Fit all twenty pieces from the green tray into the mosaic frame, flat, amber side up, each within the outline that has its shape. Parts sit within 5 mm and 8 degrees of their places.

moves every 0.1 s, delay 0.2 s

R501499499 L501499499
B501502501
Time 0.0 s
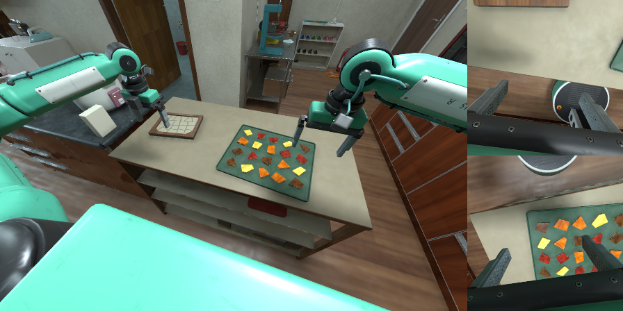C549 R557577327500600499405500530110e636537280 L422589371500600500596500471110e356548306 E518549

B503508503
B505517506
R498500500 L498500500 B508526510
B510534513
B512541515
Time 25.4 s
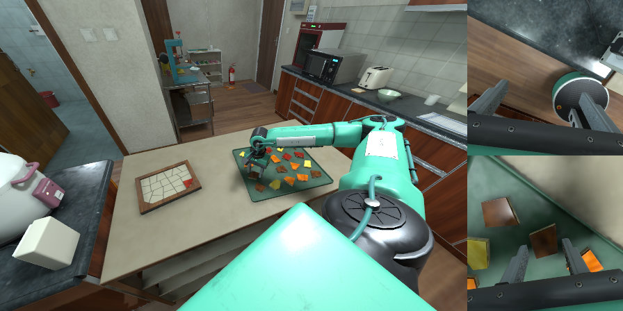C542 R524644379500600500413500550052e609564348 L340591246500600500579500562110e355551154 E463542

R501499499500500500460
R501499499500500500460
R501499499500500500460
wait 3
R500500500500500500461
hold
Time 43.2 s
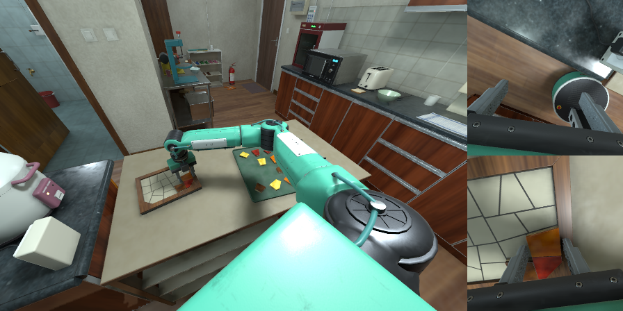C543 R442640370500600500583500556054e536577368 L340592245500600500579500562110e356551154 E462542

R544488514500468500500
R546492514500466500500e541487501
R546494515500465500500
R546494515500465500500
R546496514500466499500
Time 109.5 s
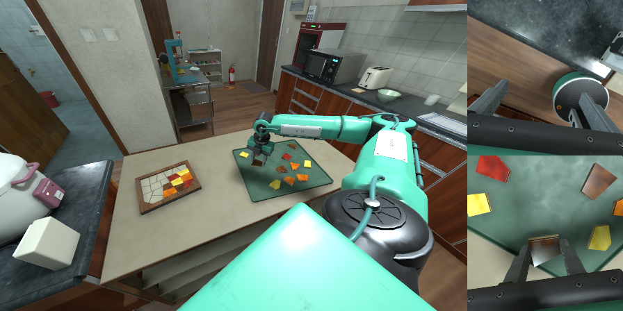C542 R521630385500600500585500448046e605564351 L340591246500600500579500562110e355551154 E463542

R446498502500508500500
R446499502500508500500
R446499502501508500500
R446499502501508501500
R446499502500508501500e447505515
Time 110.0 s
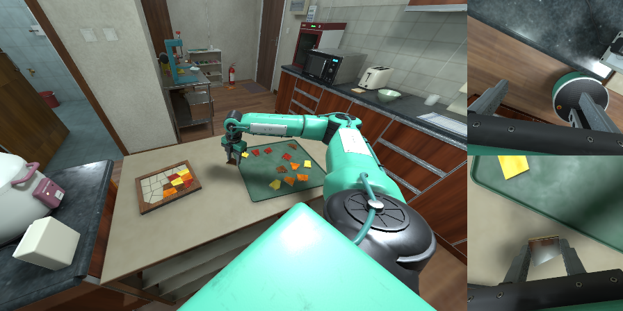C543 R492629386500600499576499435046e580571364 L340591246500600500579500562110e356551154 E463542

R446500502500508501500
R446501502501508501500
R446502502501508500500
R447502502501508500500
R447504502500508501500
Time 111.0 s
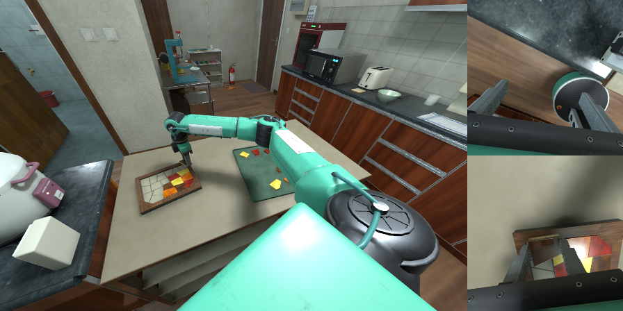C543 R436633388500600500555500416046e526576367 L340591245500600500579500562110e356551154 E463542

R501506500
hold
hold
hold
hold
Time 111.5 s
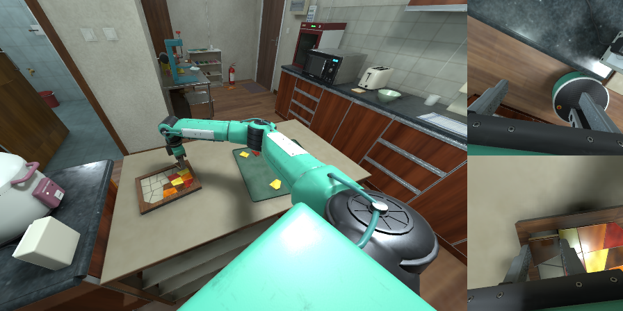C543 R433637388500600500553500415046e524578366 L340591245500600500579500562110e356551154 E463542

hold
R503499500
hold
R502499500
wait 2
R501501500
R502502499
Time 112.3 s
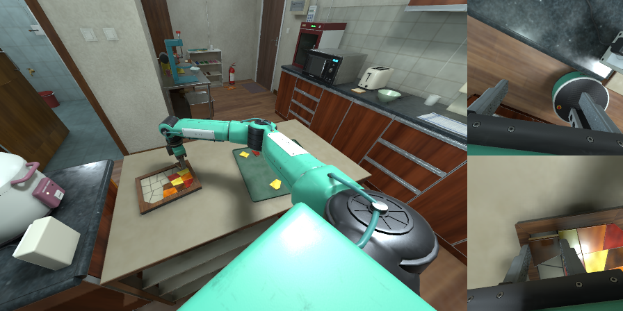C543 R433637388500600500553500415046e524578366 L340591245500600500579500562110e356551154 E463542

R502504499
R501505500
R501505500
R502504500
R502503500
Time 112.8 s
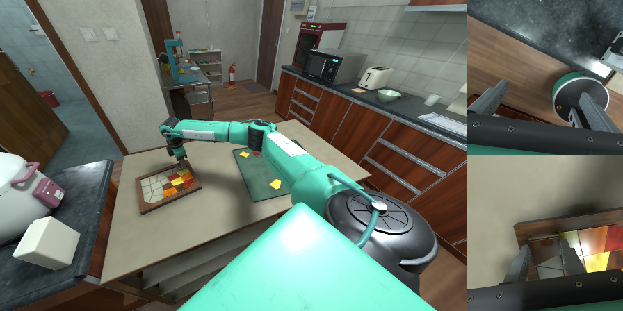C543 R433639388500600500553500415046e524579366 L340591245500600500579500562110e356551154 E462542

R502501500
R502500500
hold
hold
hold
R501499500500500500510
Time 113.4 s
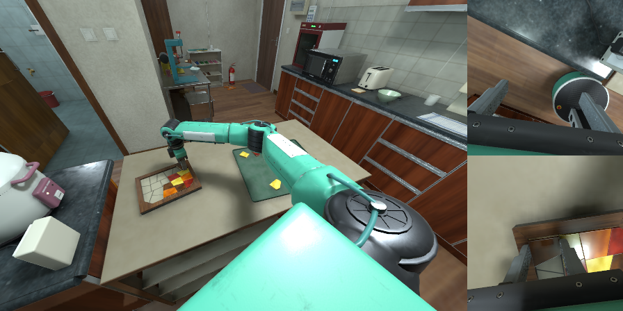C543 R433640388500600500553500415046e524579365 L340591245500600500579500562110e356551154 E463542

R501499500500500500507
hold
hold
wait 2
R503492499500500500514
R507485498500498500500
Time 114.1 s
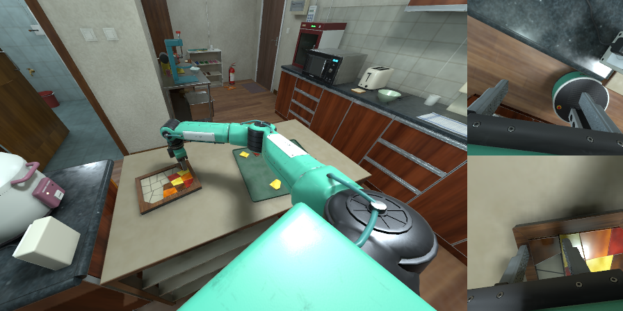C543 R433640388500600500553500415053e524579365 L340591245500600500579500562110e356551154 E463542

R521483496500491501500
R536486493500484500500
R545490491500480500500
R547493490500478500500
R547495490499478500500
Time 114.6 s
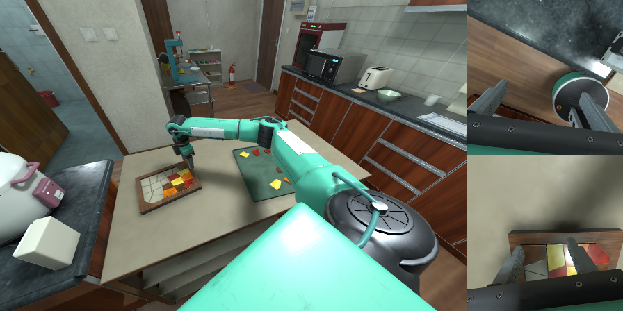C543 R446634386500600501569500428067e538576368 L340591245500600500579500562110e356551154 E463542

R547496490499478500500
R547497490499478500500
R547497490500478499500
R547498490500478499500e543492493
R547498489499478499500e544490491
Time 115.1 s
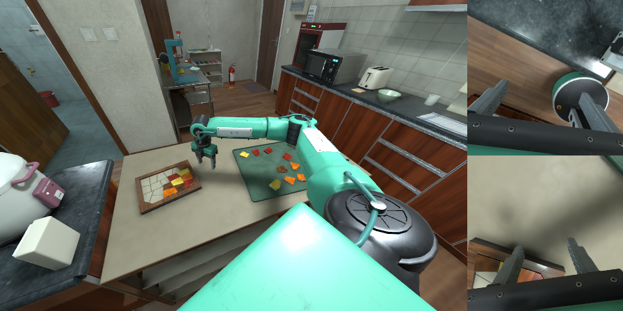C543 R470632381500600501592500461067e563574368 L340591245500600500579500562110e356551154 E463542

R547499489499479500500
R546499490500479500500
R546499490500478499500
R547500490499478499500
R546500490499479500500
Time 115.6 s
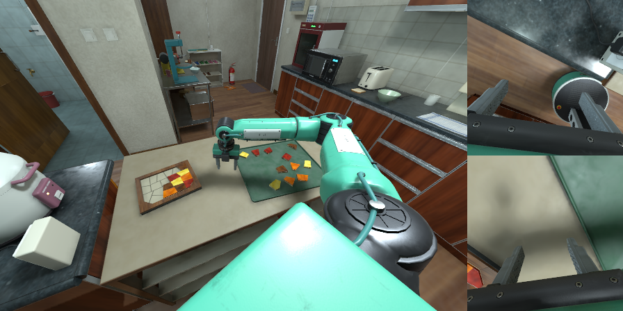C542 R495632376500600501600500501067e587569361 L340591245500600500579500562110e356551154 E463542

R546500490500479500500
R546501489500478500500
R546502490500478500500
R546502490500478499500
R546503490500479499500
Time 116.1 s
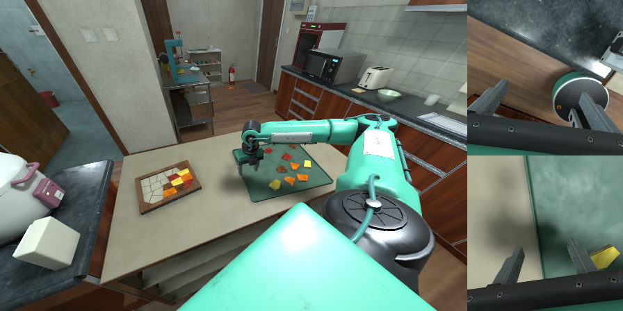C542 R519633371499600500591500540067e609563348 L340591246500600500579500562110e355551154 E463542

R545504490499479500500
R544506490499479500500
R539507491500482500500
R531509492500485500500
R518510496500491499500
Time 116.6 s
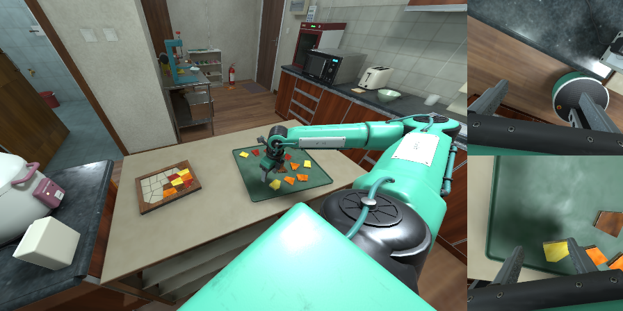C542 R542636366500600500570500571067e625555332 L339591246500600500579500562110e355551154 E463542

R508510498
R502506499500499500500
hold
hold
hold
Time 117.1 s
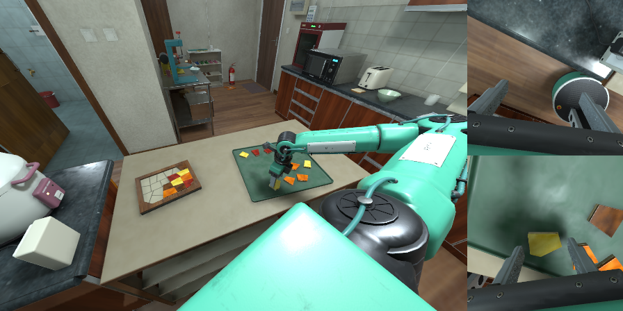C542 R547640365500600500563500577067e627553329 L339592246500600500579500562110e355551154 E463542

hold
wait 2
R499499499
hold
hold
R500500500
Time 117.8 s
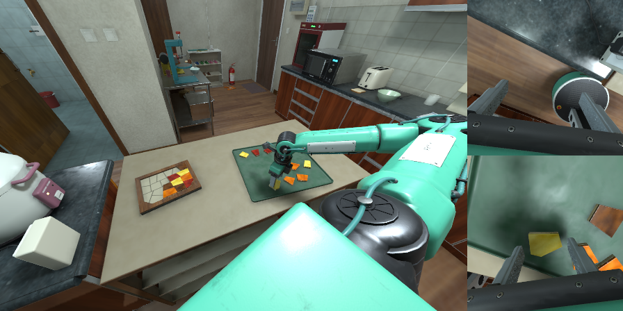C542 R547640365500600500564500577067e627553329 L339591246500600500579500562110e355551154 E463542

hold
R501501499
R501504499
R501507499
R500510499
R500509499
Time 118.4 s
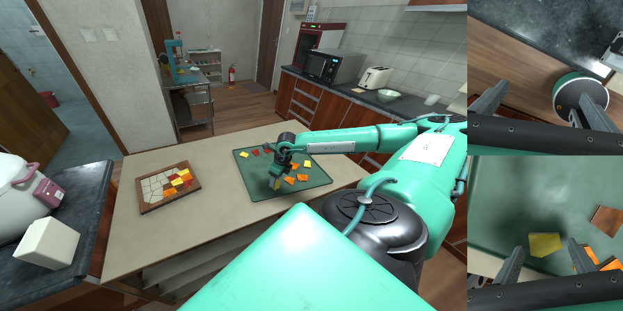C542 R547641366500600500564500577067e627554330 L339591246500600500579500562110e355551155 E463542

R500506499
R501503499
hold
hold
hold
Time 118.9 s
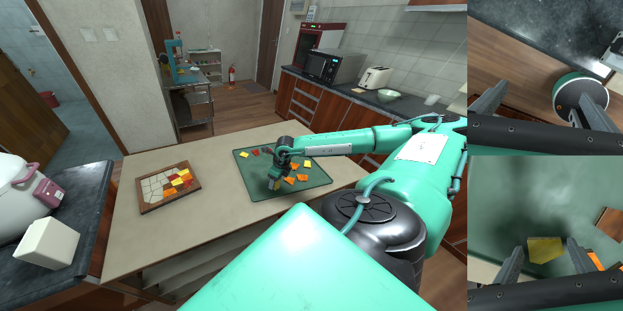C542 R547645365500600500564500577067e626554331 L339591246500600500579500562110e355551154 E463542

R501500499500500500460
R501500499500500500460
R500499500500500500460
R500499500500500500490
R500499499500500500490
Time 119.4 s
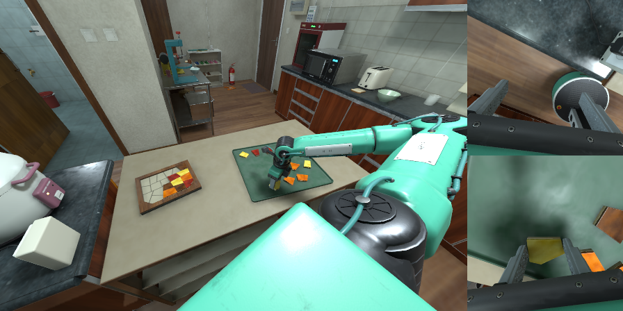C542 R547645366500600500564500577054e626554331 L339591246500600500579500562110e355551154 E463542

R501499499500500500490
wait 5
R500492499
R498484499500501500500
R483479497500503500500
R467478494500505500500
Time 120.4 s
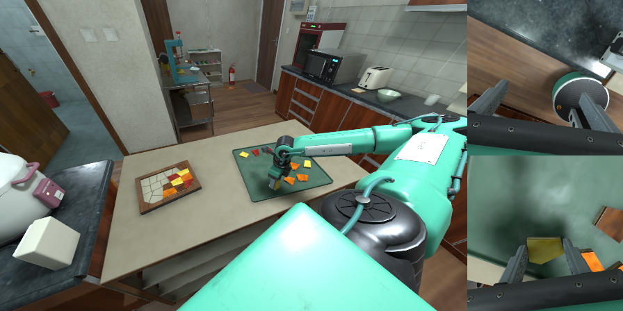C542 R547643365500600500564500577054e626554330 L339591246500600500579500562110e355551154 E463542

R455482493500506500500
R449487492500507500500
R446490491500508500500e463518538
R447492491500508501500e459515536
R447493491501508501500e454513535
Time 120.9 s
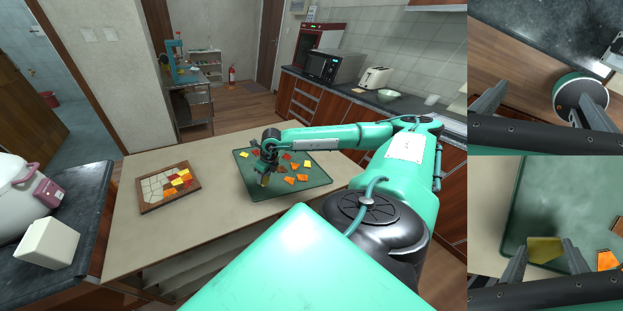C542 R526634362500600500571500570054e613562345 L339592246500600500579500562110e355551154 E463542

R447494491500508500500e452516533
R446494491500508500500e448514531
R446496491500508501500
R446496491500508501500
R447497491500508501500
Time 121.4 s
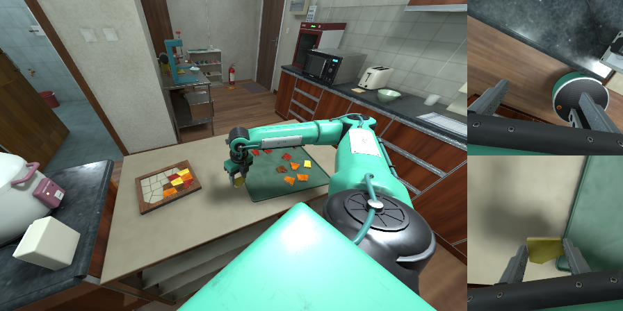C542 R497631357500600500581500558054e587569361 L340591246500600500579500562110e356551154 E462542

R447497491500508501500
R447498491500508500500
R446498491501508500500
R446499492501508501500
R447499492500508501500e444503502
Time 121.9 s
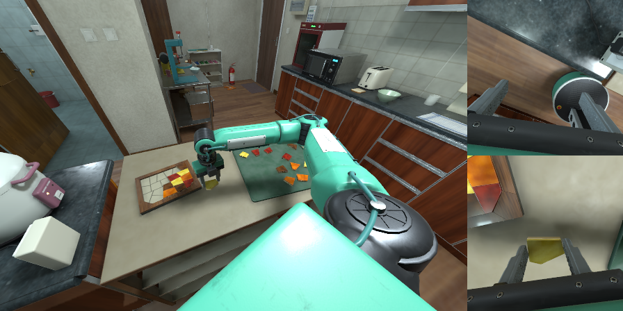C542 R468629352501600499589500545054e557575369 L340591245500600500579500562110e356551154 E462542

R448500492500507501500
R447501491501507501500
R447502491500508501500
R448504492500508501500
R450506493500508500500
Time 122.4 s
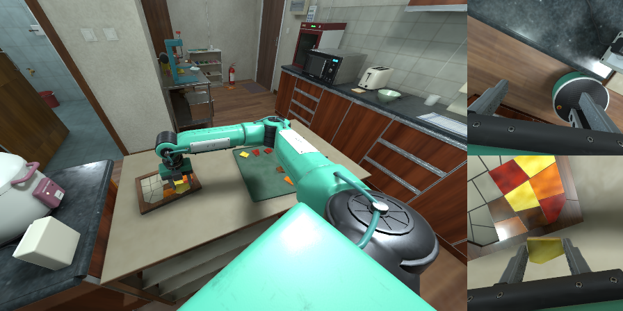C542 R439630348500600500595500532054e527577367 L340591245500600500579500562110e356551154 E462542

R457509493501506500500
R467511495501505501500
R482512497
R495510500500501501500
R501506501
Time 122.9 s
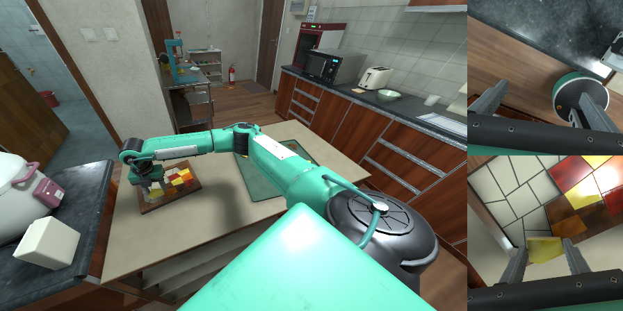C542 R416634344501600500598499521054e508579360 L340592245500600500579500562110e356551154 E463542

hold
hold
hold
hold
hold
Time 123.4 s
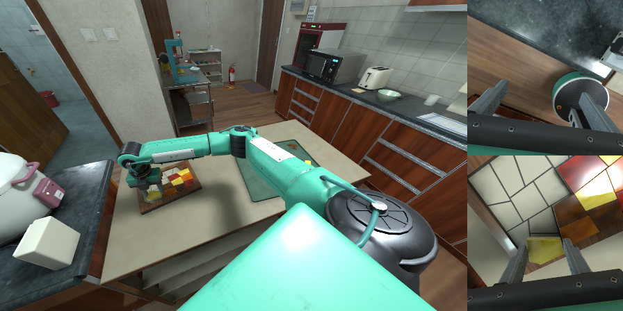C542 R415637344500600500598500520054e508580360 L340591245500600500579500562110e356551154 E462542

R503499500
hold
hold
hold
R501500499
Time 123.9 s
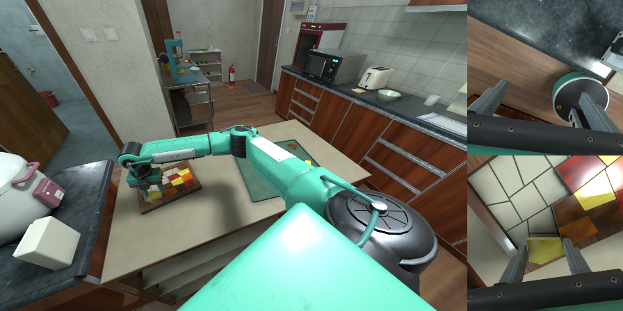C542 R415637344500600500598500520054e508580360 L340591245500600500579500562110e356551154 E463542

R502502499
R502504499
R501505500
R501505500
R501504500
R502503499
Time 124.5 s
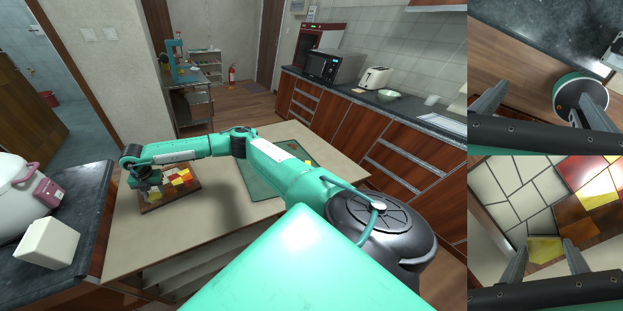C542 R415639344500600500598500520054e508581360 L340591245500600500579500562110e356551154 E462542

R502502499
R502501499
hold
hold
R501499499500500500510
R501499499500500500508
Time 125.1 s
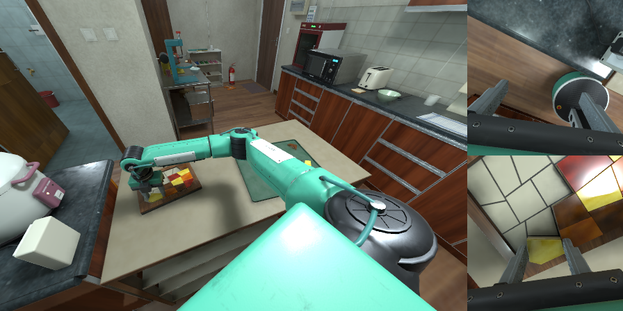C542 R416640344500600500598500520054e508582359 L340591245500600500579500562110e356551154 E463542

hold
R502499500
hold
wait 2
R503493500
R507486502500499500500
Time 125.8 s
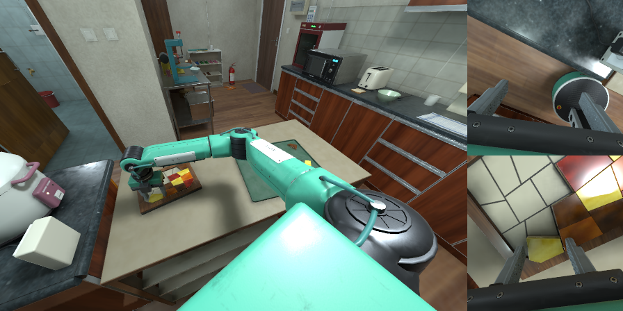C542 R416640344500600500598500520062e508582360 L340591245500600500579500562110e356551154 E463542

R522484507500496500500
R539486511500494500500
R550490514500492500500
R553493515500491500500
R553495515500491500500
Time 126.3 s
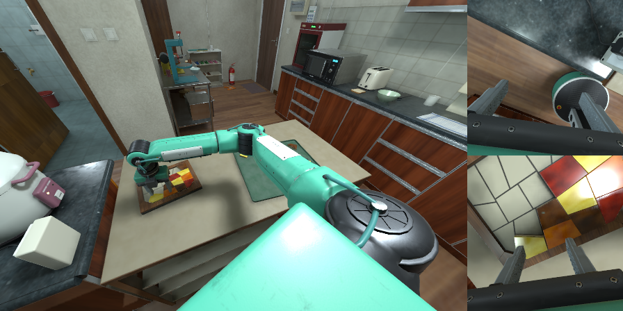C542 R427635347500600500596500527062e522579365 L340591246500600500579500562110e356551154 E463542

R553495515499491500500
R553496515499491499500
R553497515500491499500
R554498515500491500500
R554498515500491500500e553488496
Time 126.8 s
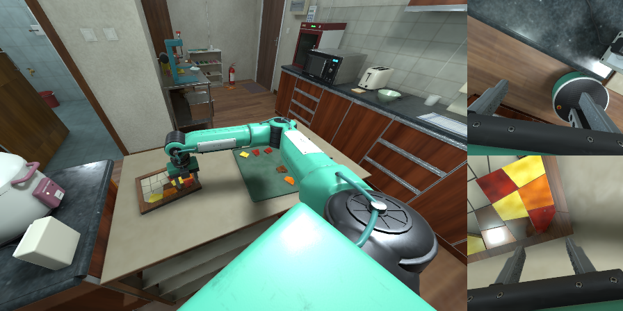C542 R455632356500600500590500543062e550576369 L340591245500600500579500562110e356551154 E463542

R553498515500491499500e551489493
R552498515500491499500e549490490
R553498515500491499500
R553498515500491500500
R553499515500491500500
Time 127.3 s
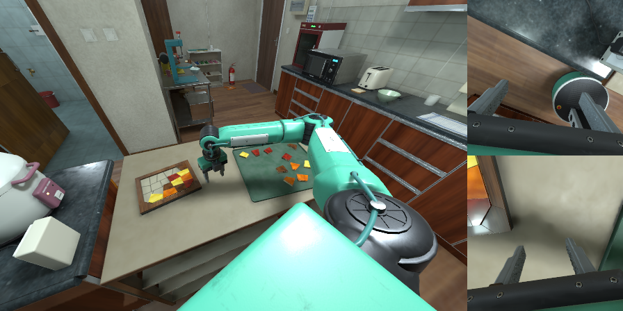C542 R482632364500600500582500557062e579570364 L340592245500600500579500562110e356551154 E463542

R553500515500491499500
R552500515500491499500
R552500515500491500500
R553500515500491500500
R553500514500491499500
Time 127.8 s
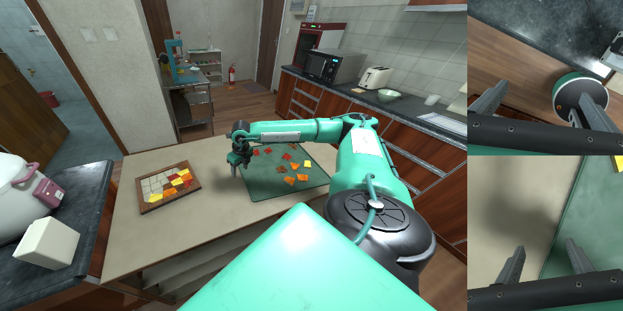C542 R510632373500600500571500571062e604565352 L340591246500600500579500562110e356551154 E462542

R552500514500491499500
R552501515500491500500
R552501515500491500500
R553501515500491500500
R552502515500491499500
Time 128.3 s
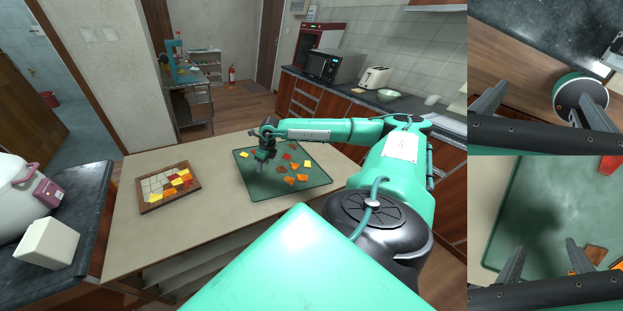C542 R538632381500600500558500581062e621558337 L340591246500600500579500562110e355551154 E463542

R552503515500491499500
R552505514500491500500
R550505514500491500500e512494483
R544506512500492500500e508497487
R534508509500494500500e505498492
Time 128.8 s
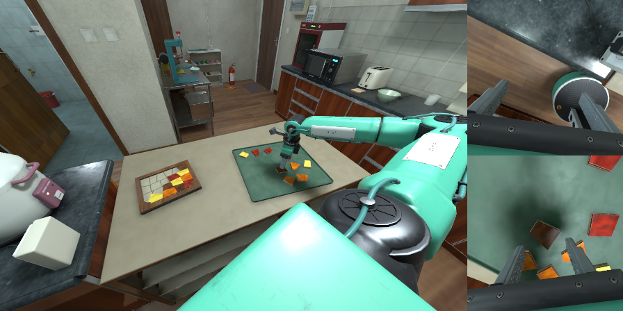C542 R566635390500600500544500590062e629552325 L339591246500600500579500562110e355551154 E463542

R521510504500497499500
R508509502
R502505500
hold
hold
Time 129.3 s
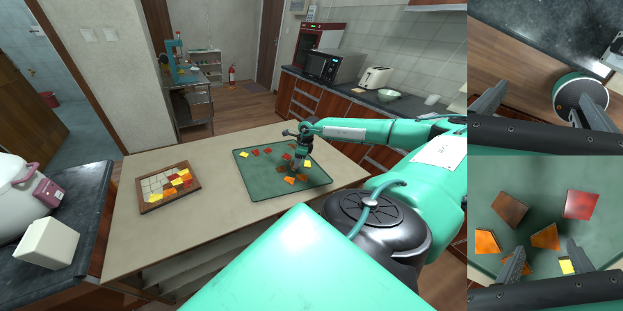C542 R578639394500600500537500593062e630551324 L339591246500600500579500562110e355551154 E462542

hold
hold
hold
R499500499
R498500499
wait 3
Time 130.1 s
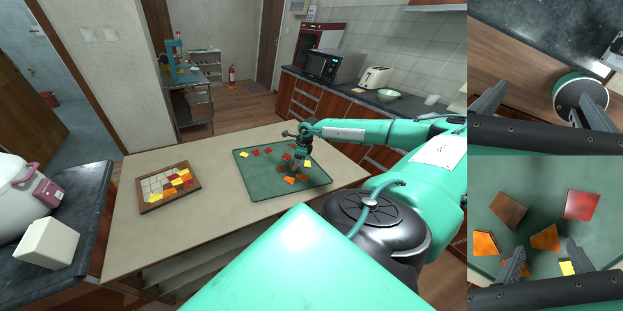C542 R578640394500600500537500593062e630551324 L339591246500600500579500562110e355551154 E463542

R501502499500500500497
R501505499
R500508499
R500510498
R500508498
R500505499
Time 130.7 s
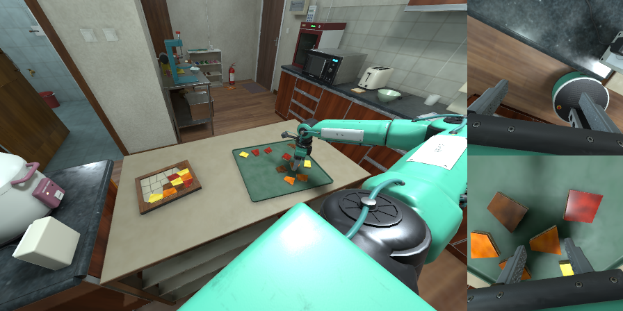C542 R578643393500600500537500593059e630552325 L339591246500600500579500562110e355551154 E463542

hold
hold
hold
R501499499500500500460
R501499499500500500460
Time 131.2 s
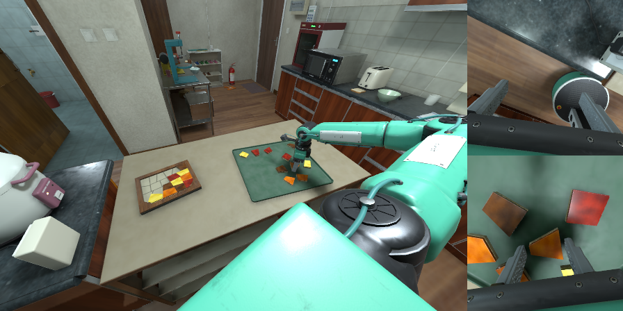C542 R578645393500600500537500593059e629552325 L339591246500600500579500562110e355551154 E463542

R500499499500500500460
R500499499500500500490
R500499499500500500490
R500499499500500500490
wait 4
R501491500
R498483500500501500500
R483478498501507501500
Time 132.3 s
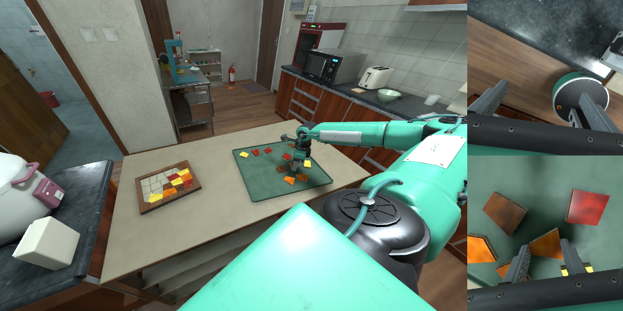C542 R578645393500600500537500593047e630552325 L339591246500600500579500562110e355551154 E463542

R466479497501513500500
R455483497500518500500
R452488497500520500500
R451492496500520500500
R451493496500520501500
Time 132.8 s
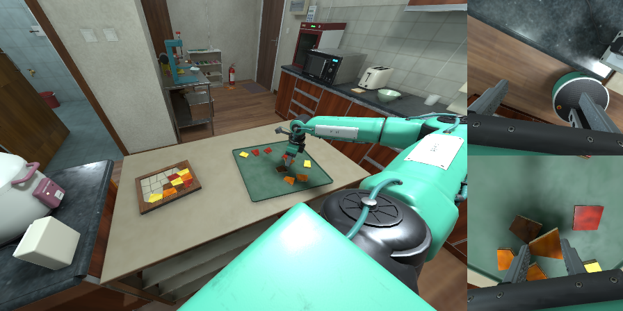C542 R563635392500600500556500583047e626554331 L339591246500600500579500562110e355551155 E462542

R451493496500521501500
R451494496500521500500
R450495496501520500500e471510529
R450496496501520500500
R451495497500520501500
